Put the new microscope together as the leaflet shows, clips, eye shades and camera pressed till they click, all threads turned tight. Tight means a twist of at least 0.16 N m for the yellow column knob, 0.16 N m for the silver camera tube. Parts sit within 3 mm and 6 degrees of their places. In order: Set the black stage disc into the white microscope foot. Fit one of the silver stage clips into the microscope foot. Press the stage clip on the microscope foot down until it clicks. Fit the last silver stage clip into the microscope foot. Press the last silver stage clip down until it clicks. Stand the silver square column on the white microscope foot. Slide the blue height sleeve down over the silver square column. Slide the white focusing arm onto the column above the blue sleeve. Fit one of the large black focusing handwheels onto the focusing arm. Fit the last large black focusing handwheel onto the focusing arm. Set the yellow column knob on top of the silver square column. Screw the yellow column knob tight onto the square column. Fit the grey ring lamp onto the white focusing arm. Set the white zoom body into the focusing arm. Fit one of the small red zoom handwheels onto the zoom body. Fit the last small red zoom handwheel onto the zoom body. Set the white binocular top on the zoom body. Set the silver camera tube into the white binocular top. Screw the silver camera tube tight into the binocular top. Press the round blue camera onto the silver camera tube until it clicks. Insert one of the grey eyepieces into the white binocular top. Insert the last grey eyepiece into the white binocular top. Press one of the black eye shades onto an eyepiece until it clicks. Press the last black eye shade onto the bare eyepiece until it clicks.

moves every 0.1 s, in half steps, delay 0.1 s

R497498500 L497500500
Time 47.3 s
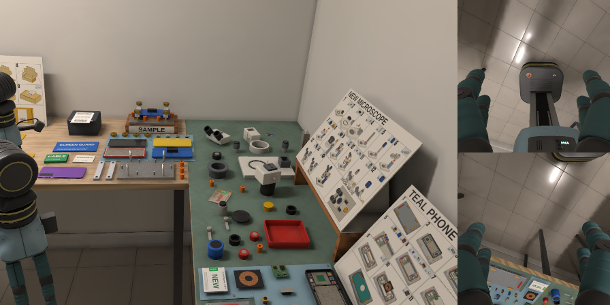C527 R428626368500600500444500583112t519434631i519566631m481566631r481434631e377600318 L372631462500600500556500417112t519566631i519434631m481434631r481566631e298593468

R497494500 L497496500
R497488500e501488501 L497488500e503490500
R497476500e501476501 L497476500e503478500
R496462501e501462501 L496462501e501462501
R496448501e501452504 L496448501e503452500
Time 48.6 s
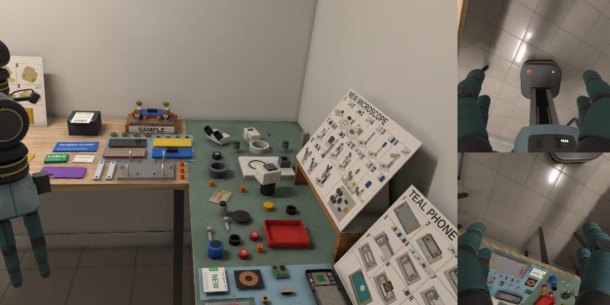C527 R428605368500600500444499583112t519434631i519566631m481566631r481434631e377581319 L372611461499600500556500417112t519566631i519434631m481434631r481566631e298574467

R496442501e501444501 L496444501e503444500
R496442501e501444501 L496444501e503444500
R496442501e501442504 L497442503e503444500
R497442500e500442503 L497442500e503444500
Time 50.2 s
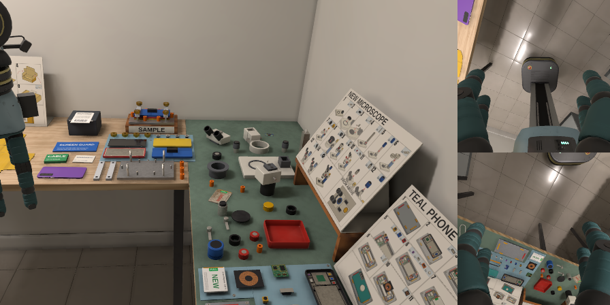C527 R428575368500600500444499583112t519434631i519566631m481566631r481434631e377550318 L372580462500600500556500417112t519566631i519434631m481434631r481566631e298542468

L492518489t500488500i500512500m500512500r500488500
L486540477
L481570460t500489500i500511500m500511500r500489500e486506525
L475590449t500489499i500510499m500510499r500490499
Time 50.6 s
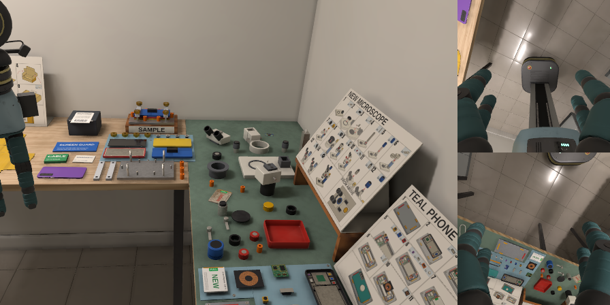C527 R428575368500600500444499583112t519434631i519566631m481566631r481434631e377550318 L372584459499600500556501417096t519556631i519444632m481444632r481557632e297542468

L472608438t500489500i500511500m500511500r500489500
L469622432t500489500i500511500m500511500r500489500
L468630425t500497500i500505500m500505500r500495500
L467634423t500487499i500520499m500520499r500480499e511506497
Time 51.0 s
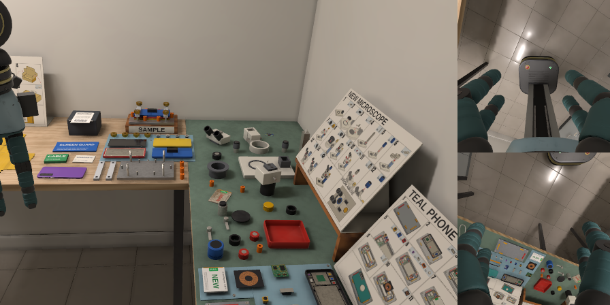C527 R428575368500600500444499583112t519434631i519566631m481566631r481434631e377550318 L368602450500600501556501417073t519544631i519455631m481455631r481545631e295543472

L465634422t500497500i500505500m500505500r500495500e521506487
L465634422t500485499i500520498m500520498r500480498e531506480
L465634422t500504500i500495500m500495500r500505500e540510475
L465632425e550514468
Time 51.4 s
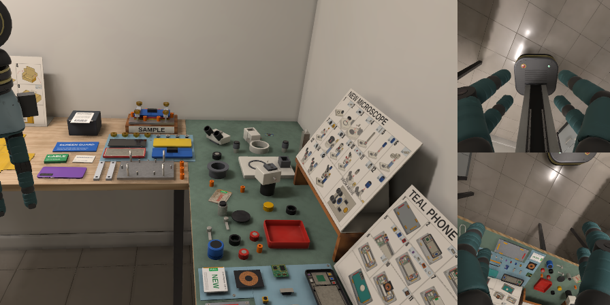C527 R428575368500600500444499583112t519434631i519566631m481566631r481434631e377550318 L363623437499600501556501417050t519534631i519468631m481468631r481532631e298544470

L467626429e553516462
L471614436e554518458
L475596446
L481576457497500497500
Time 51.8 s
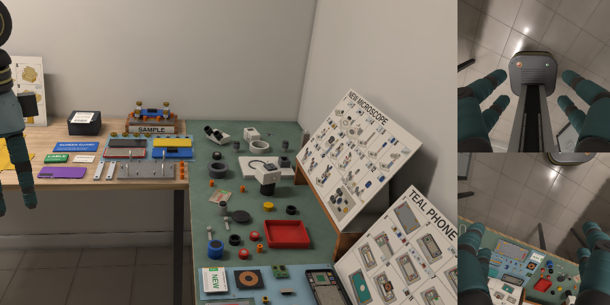C527 R428575368500600500444499583112t519434631i519566631m481566631r481434631e377550318 L359643426499600501556501417065t519541631i519460631m481460631r481540631e306546464

L486550472
hold
hold
hold
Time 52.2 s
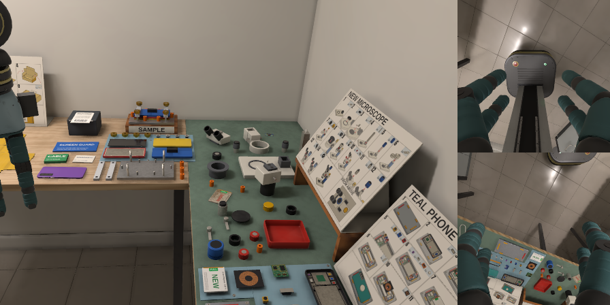C527 R428575368500600500444499583112t519434631i519566631m481566631r481434631e377550318 L357652421500600500556500417065t519541631i519460631m481460631r481540631e311548460

hold
hold
hold
L496498501
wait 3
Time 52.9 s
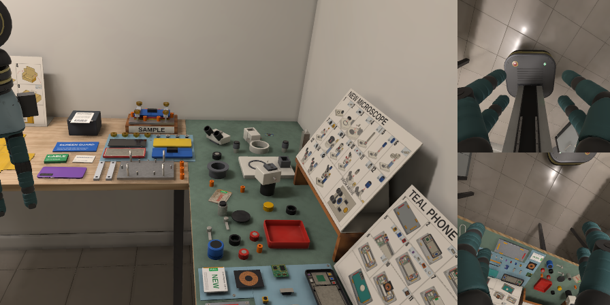C527 R428575368500600500444499583112t519434631i519566631m481566631r481434631e377550318 L357652421500600500556499417065t519541631i519460631m481460631r481540631e311548460

hold
B502501499
B506502498
B512503496
B517504494
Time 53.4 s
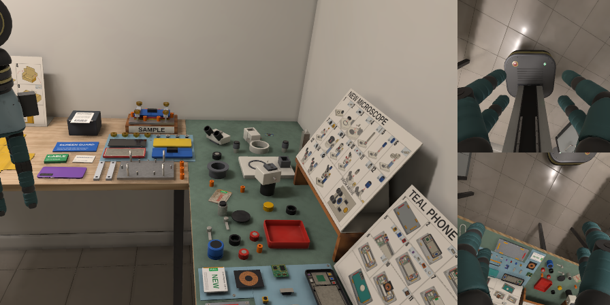C527 R428575368500600501445499583112t519434631i519566631m481566631r481434631e378550319 L358651422500600500555500417065t519541631i519460631m481460631r481540631e312548461

B521505493
B525506491
B529507490
B534508488
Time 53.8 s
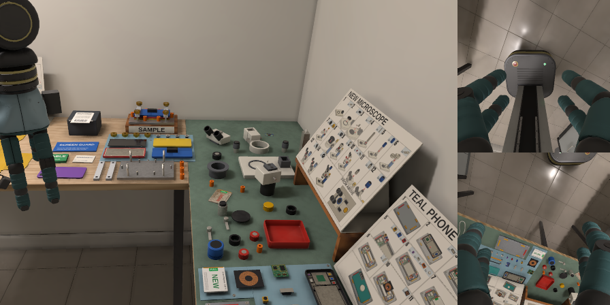C527 R435575372500600500446499584112t519434631i519566631m481566631r481434631e383550323 L366652428500600500553499415065t519541631i519460631m481460631r481540631e320548467

B538509487
B542510485
B545510484
B549511483
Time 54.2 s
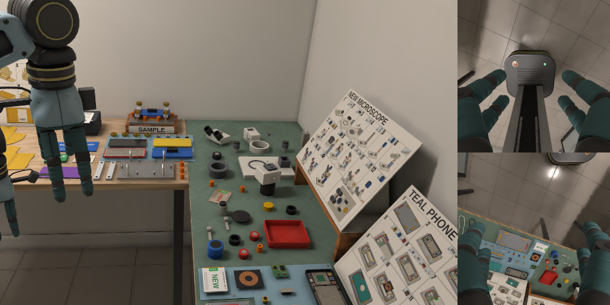C527 R446575378500600500450499587112t519434631i519566631m481566631r481434631e391550331 L379652437500600500550499413065t519541631i519460631m481460631r481540631e334548477

L497498500 B552512482
B555513481
R497498503 B557513480
B559514479
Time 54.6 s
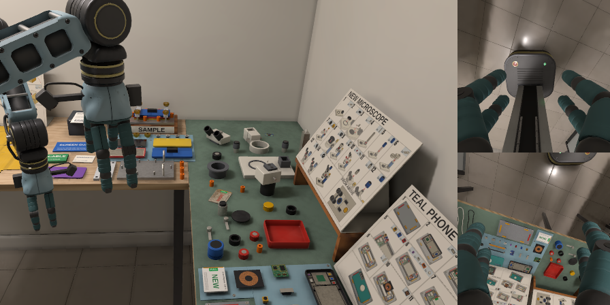C527 R462575386500600500455499589112t519434631i519566631m481566631r481434631e404550342 L398652448500600500545499411065t519541631i519460631m481460631r481540631e354548490

B561514478
B563514478
B564514478
B564515478
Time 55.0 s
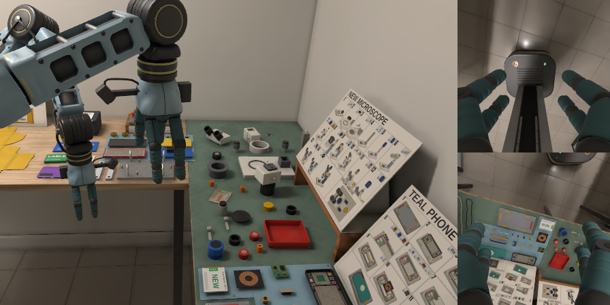C527 R480575394500600500460499592112t519434631i519566631m481566631r481434631e419550353 L420651460500600500539499408065t519541631i519460631m481460631r481540631e379548505

B564515477
B565515477
B565515477
B564514478
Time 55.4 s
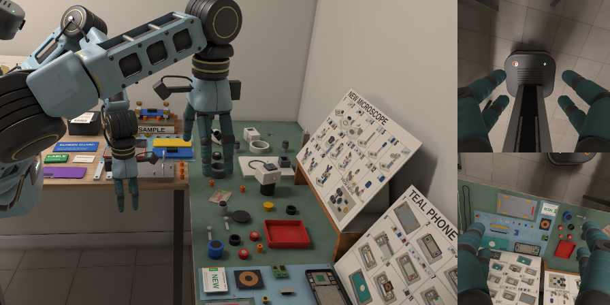C527 R500575401500600500467499594112t519434631i519566631m481566631r481434631e437550364 L445651471500600500533499406065t519541631i519460631m481460631r481540631e407548518

B563514478
B562514478
B560514479
B557513480
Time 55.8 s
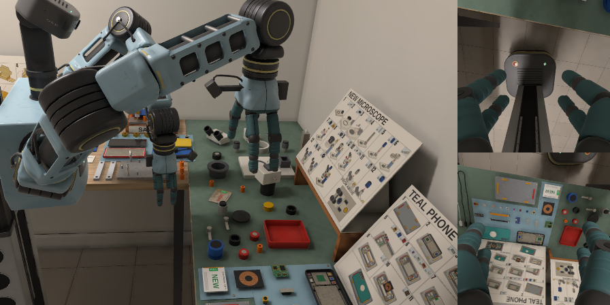C527 R520575407500600501473499596112t519434631i519566631m481566631r481434631e454550374 L470652480500600500527500404065t519541631i519460631m481460631r481540631e435548530

B555513481
B553512481
B550512482
B546511484
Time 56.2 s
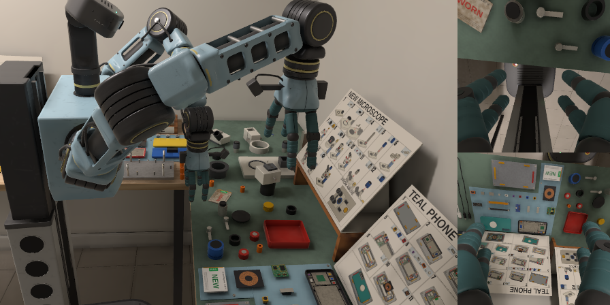C527 R537575411500600500478499598112t519434631i519566631m481566631r481434631e470550382 L491652486500600499521499402065t519541631i519460631m481460631r481540631e460548538

B542510485
B539509486
B535508488
B531507489
